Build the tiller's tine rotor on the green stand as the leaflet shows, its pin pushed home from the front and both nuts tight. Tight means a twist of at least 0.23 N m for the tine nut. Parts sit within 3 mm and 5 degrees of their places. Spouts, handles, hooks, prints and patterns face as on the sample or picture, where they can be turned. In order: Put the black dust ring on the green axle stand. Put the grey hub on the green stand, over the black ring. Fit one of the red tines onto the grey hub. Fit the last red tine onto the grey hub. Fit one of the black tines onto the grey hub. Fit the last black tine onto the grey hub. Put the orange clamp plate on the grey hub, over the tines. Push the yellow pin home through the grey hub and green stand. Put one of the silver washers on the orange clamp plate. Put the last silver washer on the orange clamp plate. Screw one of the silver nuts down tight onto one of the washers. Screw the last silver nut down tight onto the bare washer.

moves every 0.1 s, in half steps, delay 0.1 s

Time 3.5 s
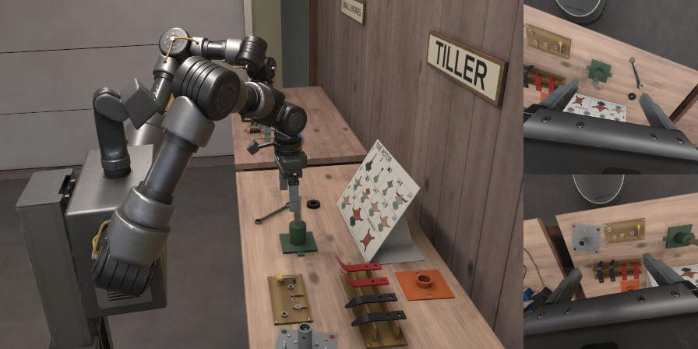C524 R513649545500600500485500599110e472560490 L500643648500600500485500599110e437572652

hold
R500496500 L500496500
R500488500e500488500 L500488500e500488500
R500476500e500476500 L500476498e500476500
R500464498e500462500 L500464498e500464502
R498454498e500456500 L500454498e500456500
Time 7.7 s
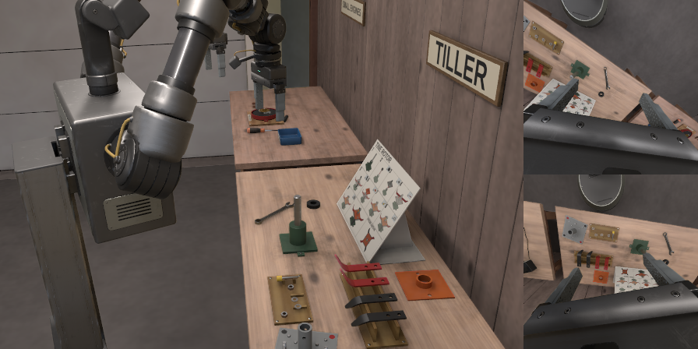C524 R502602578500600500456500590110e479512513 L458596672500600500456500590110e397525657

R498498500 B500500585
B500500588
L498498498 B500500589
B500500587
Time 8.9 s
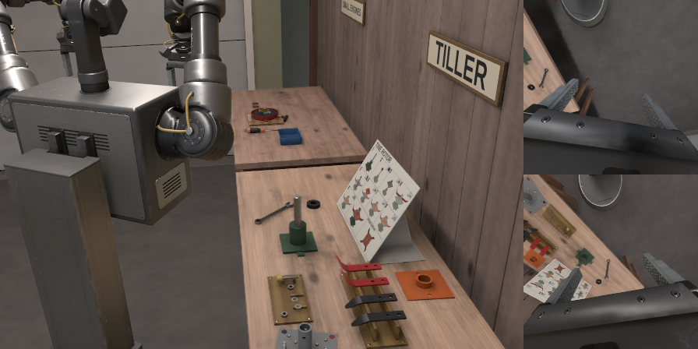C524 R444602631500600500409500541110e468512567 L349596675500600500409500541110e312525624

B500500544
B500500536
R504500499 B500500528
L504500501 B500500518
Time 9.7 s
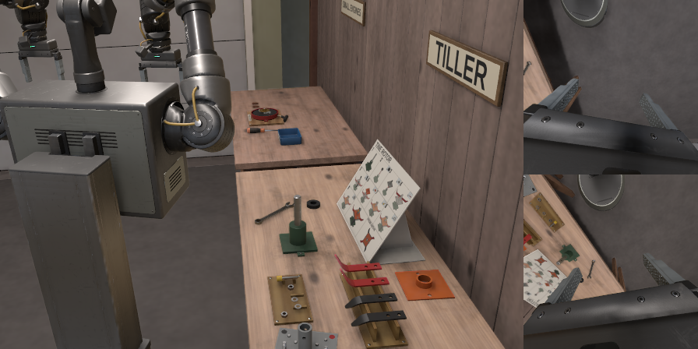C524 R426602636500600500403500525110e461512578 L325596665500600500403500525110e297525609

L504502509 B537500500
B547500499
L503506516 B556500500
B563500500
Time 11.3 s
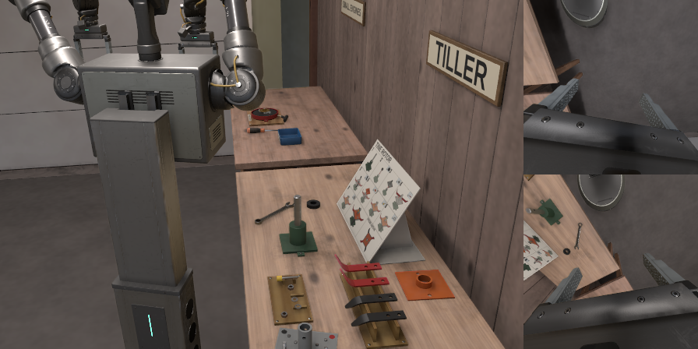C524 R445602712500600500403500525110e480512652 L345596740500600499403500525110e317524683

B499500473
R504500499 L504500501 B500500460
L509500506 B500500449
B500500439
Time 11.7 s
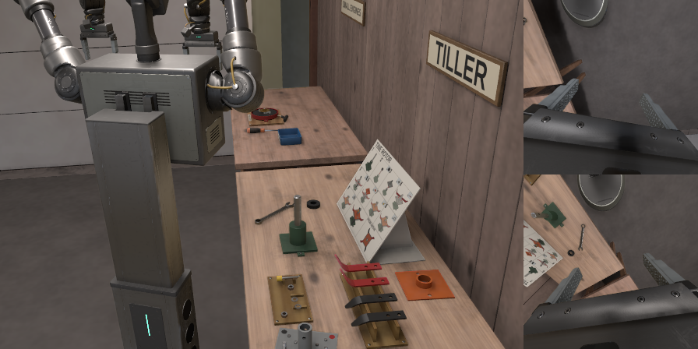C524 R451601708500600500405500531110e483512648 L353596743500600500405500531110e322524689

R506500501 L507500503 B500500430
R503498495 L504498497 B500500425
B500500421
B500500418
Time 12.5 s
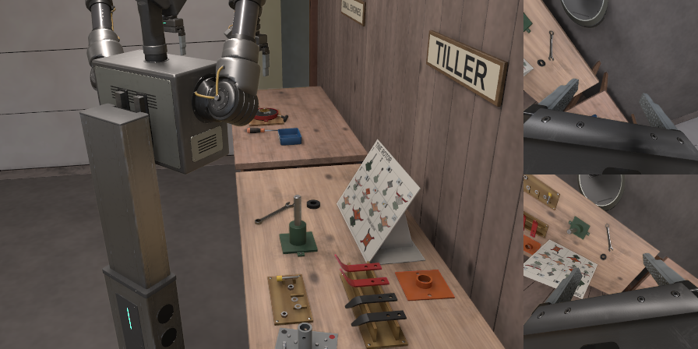C524 R495602685500600500426500567110e497512617 L420596758500600500426500567110e368524721

B500500435
B500500444
L496500499 B500500454
B500500464
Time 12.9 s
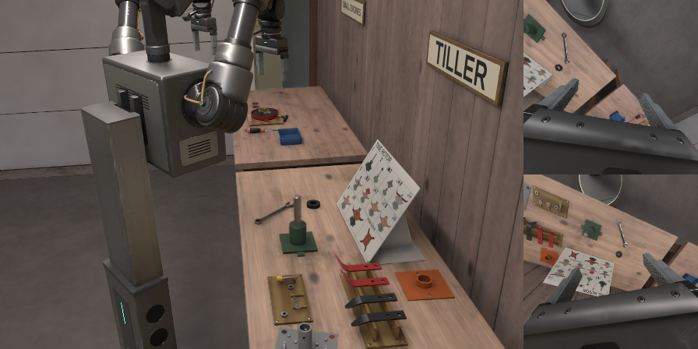C524 R511602668500600500442500581110e499512599 L453596754500600500442500581110e397524730

R496500503 B500500477
L496500503 B500500489
R496500503 L494500501
hold
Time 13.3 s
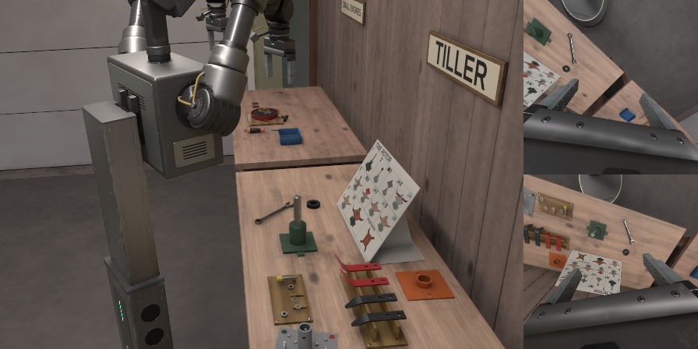C524 R515602662500600500446500584110e499512596 L462596752500600500446500584110e402524731

hold
hold
hold
hold
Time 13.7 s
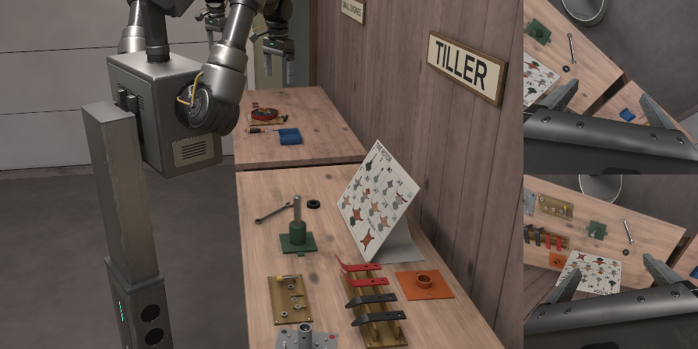C524 R514602663500600500446500584110e499512596 L460596752500600500446500584110e402524731

R507514482500506500500 L482514500500504500500e478502501
R513528463500516500500 L460530502502510498464e454504503
R521544443500528500500e556506464 L436546505502516498500e428510507
R526554427500536500500e581516455 L419556504504522497500e414520509
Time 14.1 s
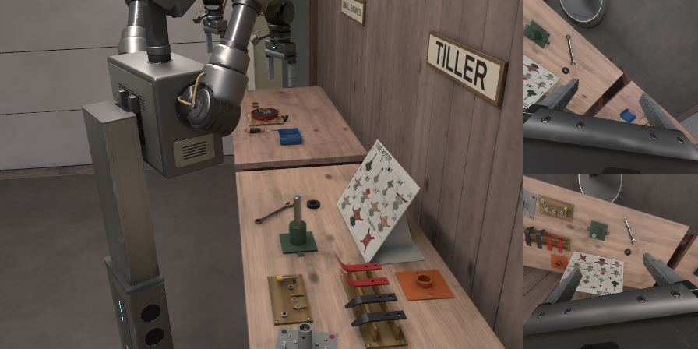C524 R516606658500600500453500588110e504513592 L456600753501600500450500587110e394525731

R535564413500548500500e601528445 L409570504503528495500e400540519
R540570406500558500500e604536440 L405580503505532495500e393548516
R540572406500564500500e598544439 L405586503505536497500e396554511
R538572404500568500500e591550438 L405588503507540496500e396568511
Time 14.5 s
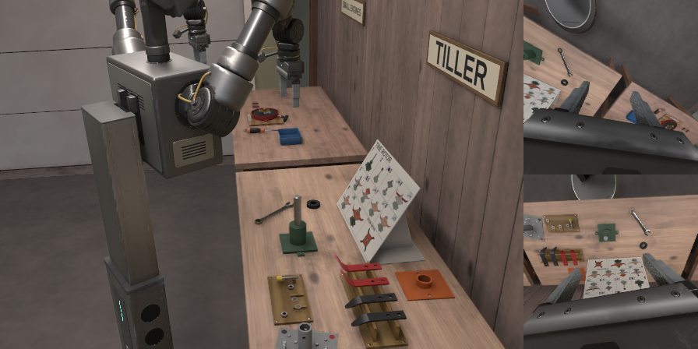C524 R523619641500600500486500599110e525520580 L437615754504600503469499595074e372535735

R536568407498572500500e589558437 L409590502507542496500e403568506
R536568407498574500500e583562436 L412596500509544496500e408572500
R535570411500576500500e573566436 L420600496509544496500e414580497
R537570411500578498500e568570431 L431604492509546496500e423582495
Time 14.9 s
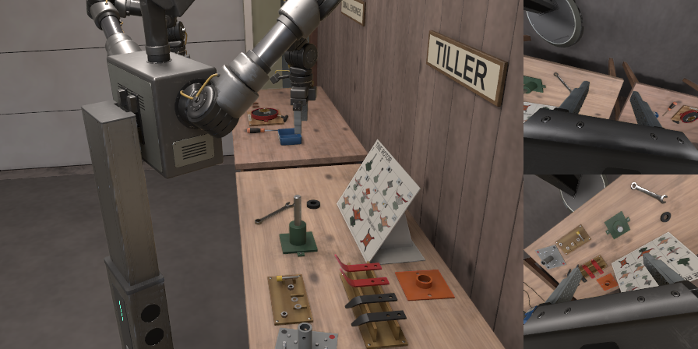C524 R529631624499600500530500595110e538529570 L421631755509599505494495600074e357546736

R537568411498580500500e566582425 L445610489512548498500e444570495
R537566411498580500500e557582421 L460618484514550499500e463556499
R537568411500580500500e548586415 L485622477514552499500
R537568411500580498500e539586410 L508620472514552499500
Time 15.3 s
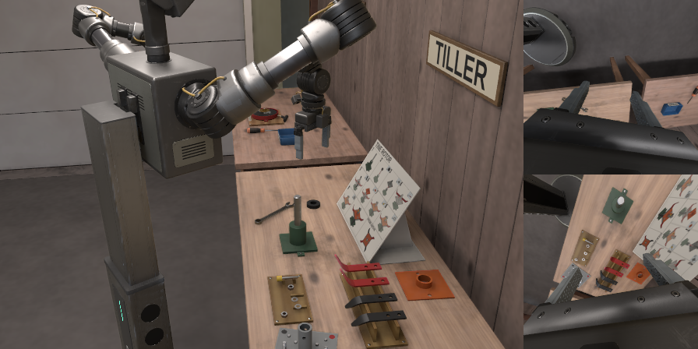C524 R536645606499600500576500565110e551544554 L410654753514599509528487595074e345561735

R537568411500580500500e528590407 L538610468516554499500
R537568413498578500500e517584405 L562600465516554499500
R535568411498576500500 L582586463518554498500
R537568411500574498500 L595574464518552500500
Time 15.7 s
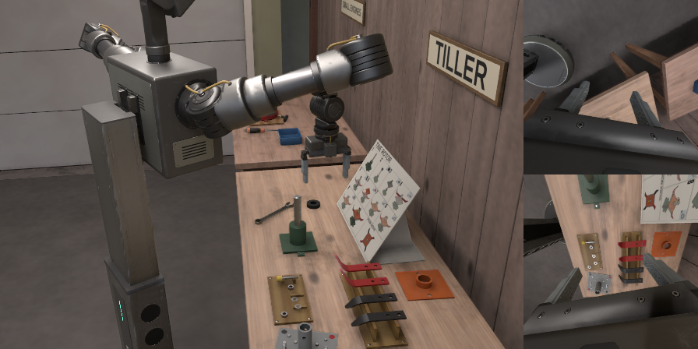C524 R543659587499600501599501513110e557563534 L416677746520597513561477576074e349579743

R536570409500574498500e485578399 L605564464520552500500e577666529
R536572407500570500500 L611556463520554500500e594652520
R538576406500564500500 L615548464523554501500e607630513
R537578411500560500500e465570417 L617544466523552501500e617598511
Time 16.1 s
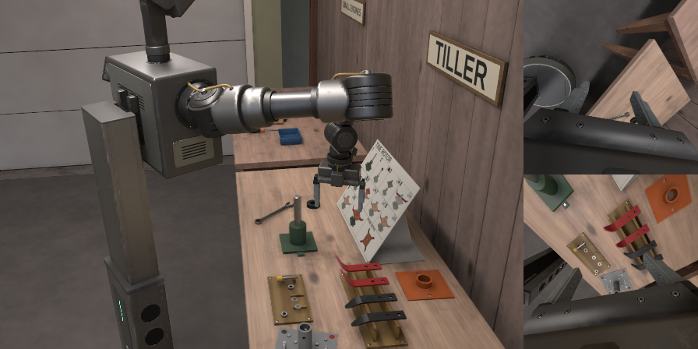C524 R550674569500600500593500462110e554578514 L437691738526595517584469544074e363611749

R533578420500550500500e466570432 L620542467523550503500e628566515
R527574433500540500500e471560447 L620538467523550503500e631546510
R519564455500528498500 L622534467523550503500e629536502
R511550473500516498500 L618532470523548503500e616538488
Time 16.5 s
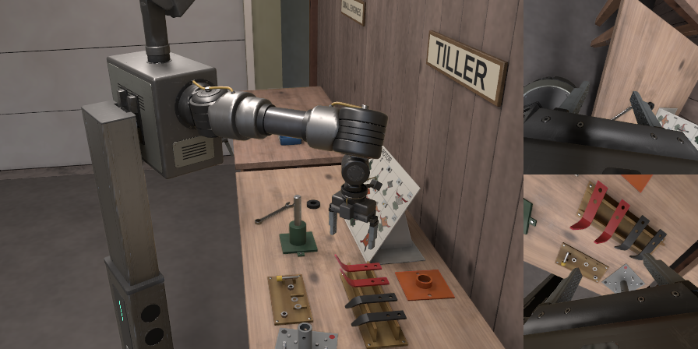C524 R557690552499600501573501431110e547591500 L461699731532592521594466505074e389627751

R504528489500508498500 L621532471525546503500e614542477
L621530471525544503500
L622530469524544505500
L624530468524542505500
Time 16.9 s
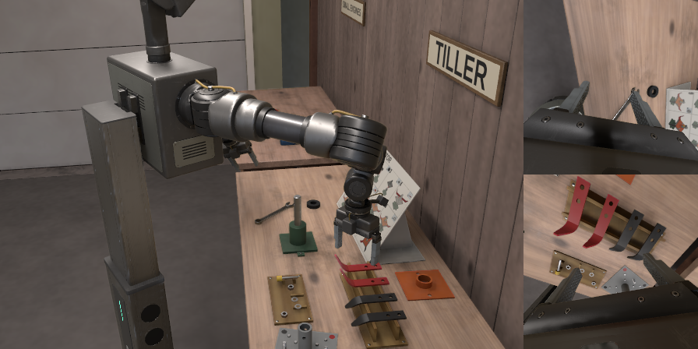C524 R558697549500600500567500426110e546594499 L486706724538589526590471469074e412635747

R500500500 L622530469523540503500
L622530469523538503500
L623532471521534504500
L623534471519532504500
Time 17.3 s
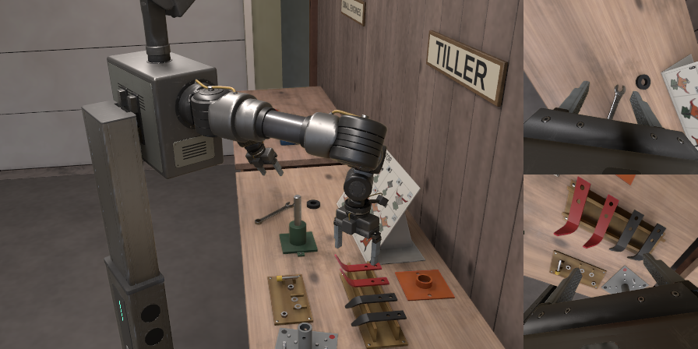C524 R558697549500600500567500426110e546594499 L511712718542586529578482440074e432640738

L619538472517530505500
L615542472517528505500
L601550477515522503500
L580552482511516502500
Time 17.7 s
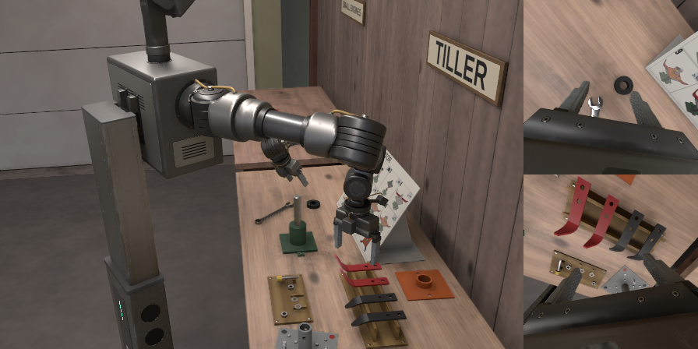C524 R558696549500600500567500426110e546594499 L536720711545584531563495422074e453640725

L551552488506510501500
L525544495504506499500
L506530499
L500512500
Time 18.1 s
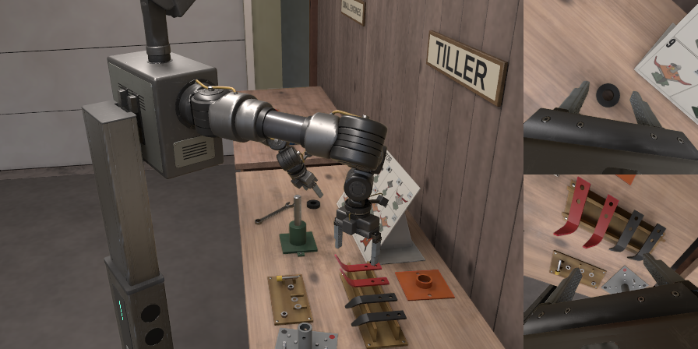C524 R558697549500600500567500426110e546594499 L549730708547582533555501417074e463643711

hold
hold
hold
hold
L495514497
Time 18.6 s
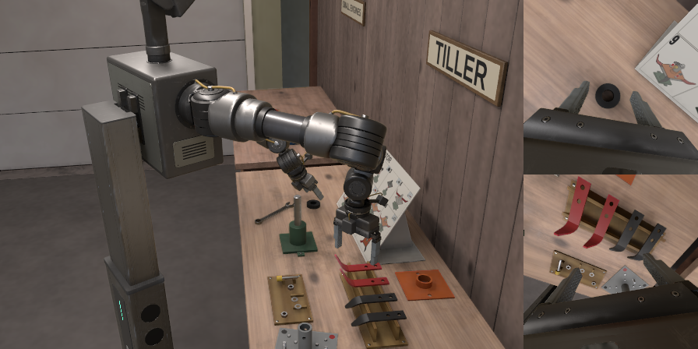C524 R558696549500600500567500426110e546594499 L548731708547582532556501417074e463643711

L493526495
L493540495
L500540498
L500538498
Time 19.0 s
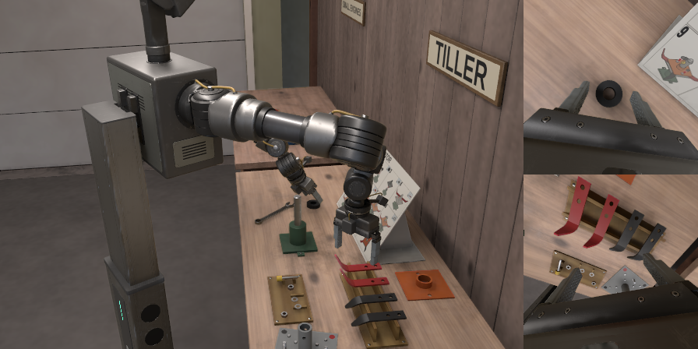C524 R558696549500600500567500426110e546594499 L547735708547582532556500417074e463645709

L500526500
L500514500
hold
hold
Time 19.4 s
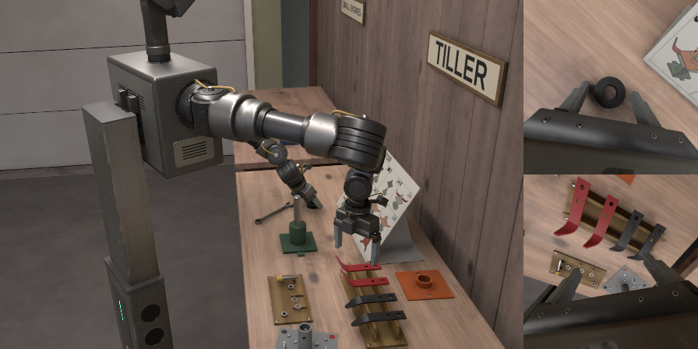C524 R558697549500600500567500426110e546594499 L548741708547582532556500417074e464648704

L498500500500500500474
hold
hold
hold
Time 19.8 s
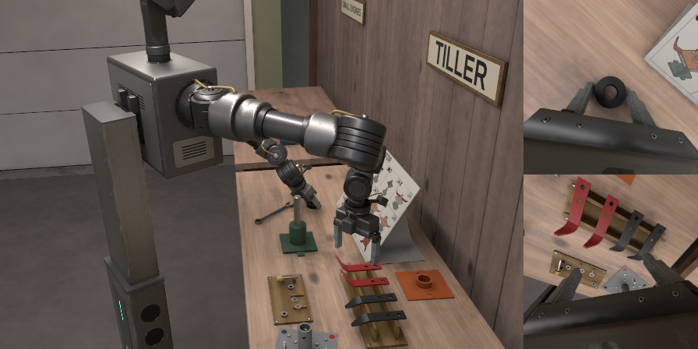C524 R558696549500600500567500426110e546594499 L547742708547582532556500417053e464648704

hold
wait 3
L500480500
L500458498
L498432488498502500500
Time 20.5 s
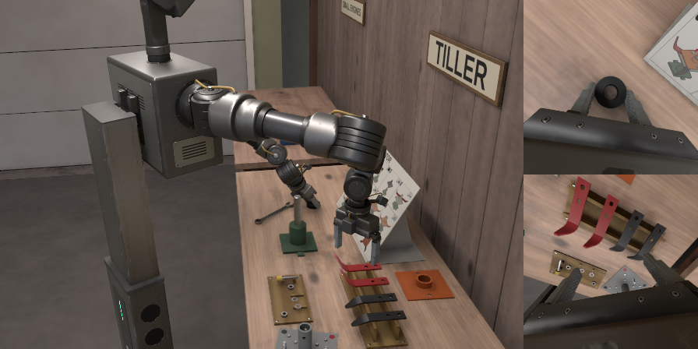C524 R558697549500600500567500426110e546594499 L547741708547582532556501417052e464647705

L493414475498504500500
L486398454500512500500
L482394432500518500500
L476400411500522500500
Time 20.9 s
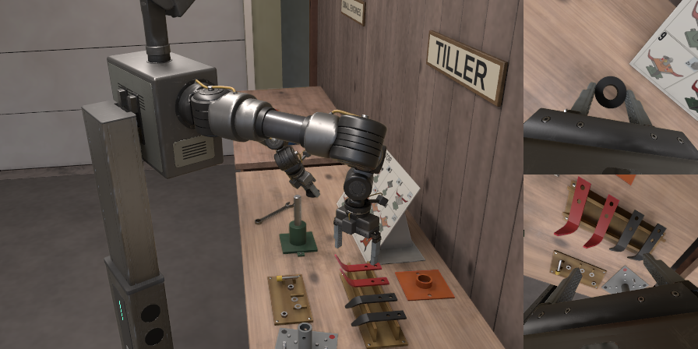C524 R558696549500600500567500426110e546594499 L545721701549582529551500414052e461639718

L473414399500526500500
L471424388500528502500
L468430382500530502500
L467436378500530500500
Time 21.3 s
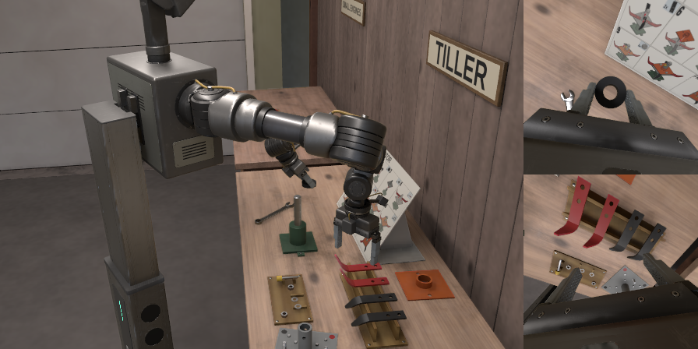C524 R558696549500600500567500426110e546594499 L540706684553582521537500407052e461638718

L467440378500530500500e548478457
L466442374500528500500e573440450
L467446378500524502500e588410443
L467462388500520502500e584404432
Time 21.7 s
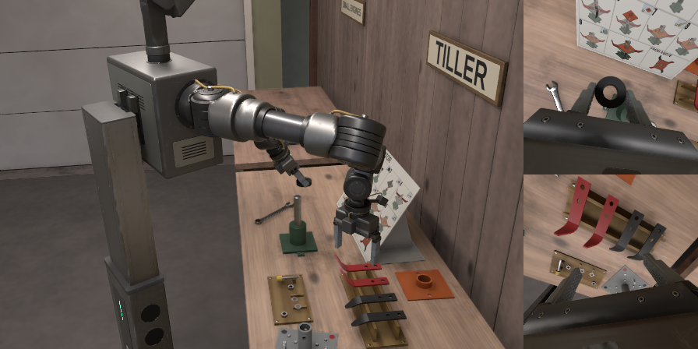C524 R558696549500600500567500426110e546594499 L533693659557581510517500401052e471633711

L471482406501514504500e569416431
L479506437e546444446
L489522467500504502500e522472469
L494522493e506492491
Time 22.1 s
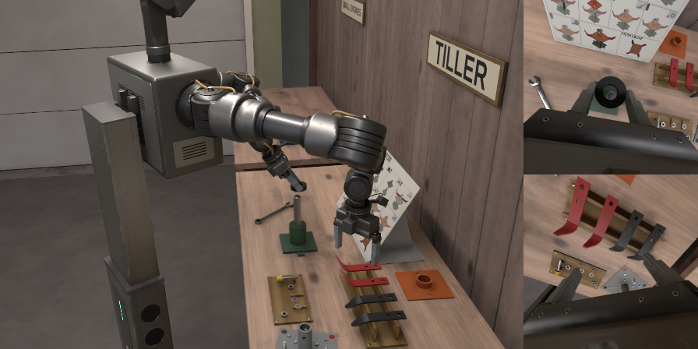C524 R558697548500600500567500426110e546594499 L527689640557582504507500400052e484617697

L498508500e502496502
hold
hold
hold
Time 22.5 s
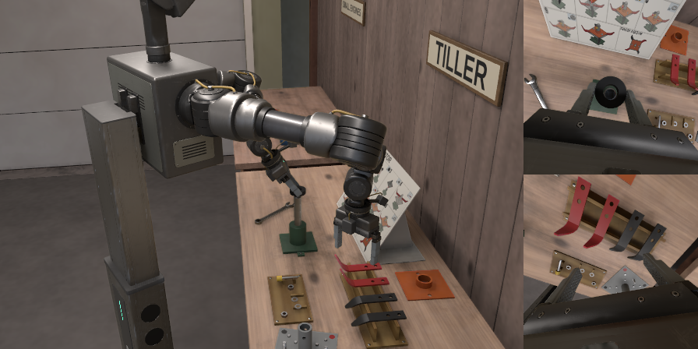C524 R558696549500600500567500426110e546594499 L526691640557582504506500400052e485616696

hold
L498510498
L495522497
L496538499
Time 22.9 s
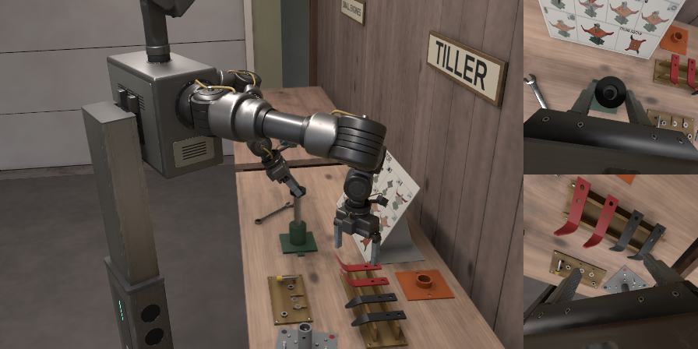C524 R558696549500600500567500426110e546594499 L526692639557582504506501400052e485616696

L498548500
L500562498
L500570500
L498572500
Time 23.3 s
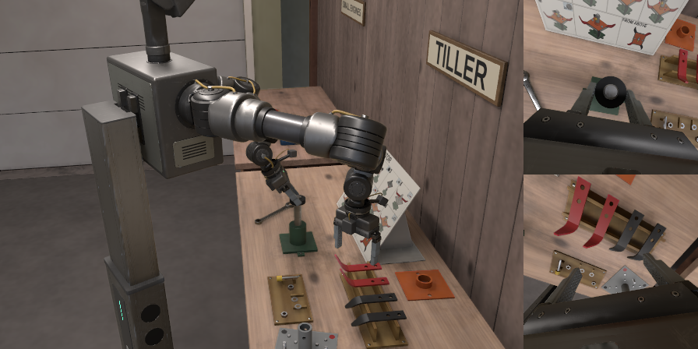C524 R558696549500600500567500426110e546594499 L526702639557582504506501400052e483623696

L498570500
L500562500
L500552500
L498538500
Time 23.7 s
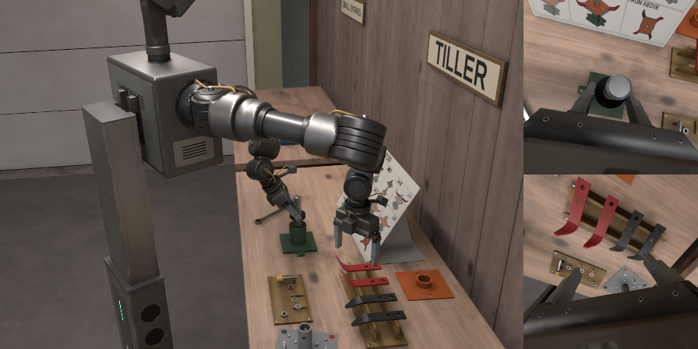C524 R558696549500600500567500426110e546594499 L526716639557582504506501400052e480630696

L498526500
L500514500
L500504500
hold
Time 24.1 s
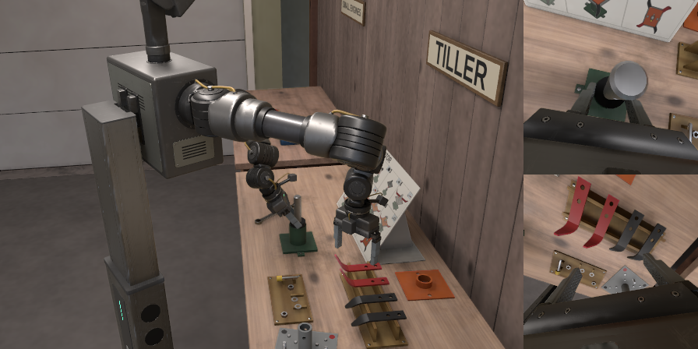C524 R558696549500600500567500426110e546594499 L526722639557582504506501400052e479633695

hold
L500502500498500500512
hold
hold
hold
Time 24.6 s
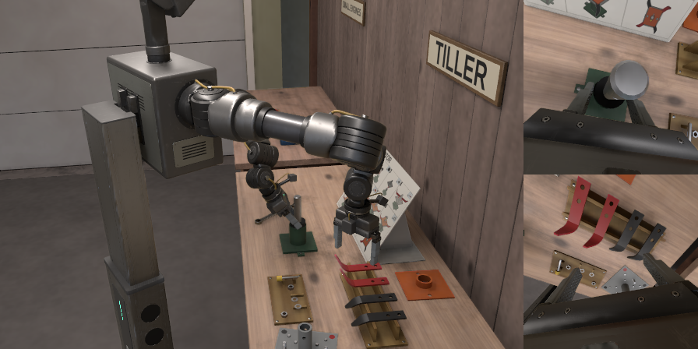C524 R558696549500600500567500426110e546594499 L526722639557582503506500400064e479633695

R492502491500504500460 L498488500
R477506478500512498460 L498472500
R461512459499524496460 L487454505500500502500
R447516441499538494468 L466442515501500504500e499478525
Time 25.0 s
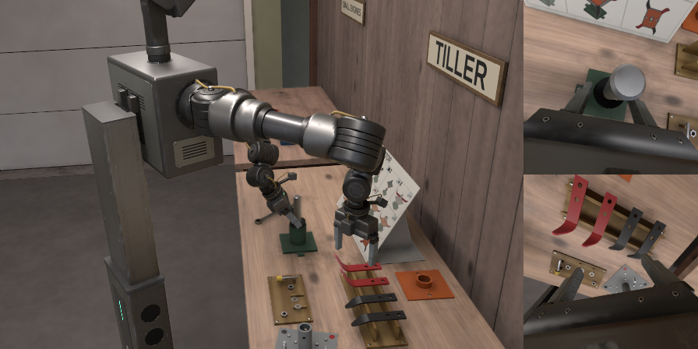C524 R556697547500600500564500424096e545594497 L526720639557582503506500400064e479632696

R436520429499554494500 L437440529500498508500e493478536
R429522421498568490500 L409446543497496513500e487480546
R427522421498576488500 L390458551496496519500e496460542
R427522421500578488500 L383468557496496521500e516420529
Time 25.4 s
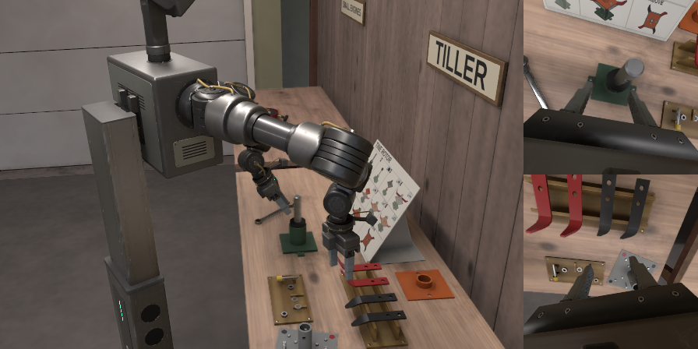C524 R544701533505600498533496406064e534597485 L515708644553585503507499400064e478628703

R429528421502580487500 L383472567497494525500e520394529
R428534419503574487500e431486451 L389474576498492529500e498414549
R434540426504564489500e448482466 L402472590496492531500e460436584
R439544433504554489500e469484480 L415472605496494531500e429448611
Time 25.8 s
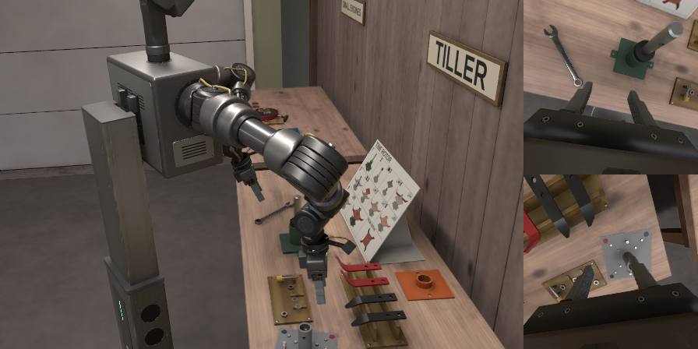C524 R530707518512599494480496402064e520597474 L492702657539592502511498401064e479611711

R458542454502536491500e495496497 L434472618496494529500e401456624
R480540480501516496500 L454472624496494529500e386458619
R493532493 L473474628497494527500e385454605
R500518498 L487476627497494525500e397452576
